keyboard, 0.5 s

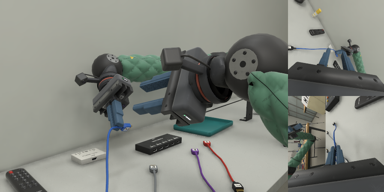R -65 198 740, 19 56 -81, -65 69 32, 6. L 2 98 541, -70 30 65, 26 -74 62, 36. Camera 323, 0 17 98, 100 0 0

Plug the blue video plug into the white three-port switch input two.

R> a16 r38 s23 k10 e11 l15 x6 L> a17 f10 w47 i16 q4 l6
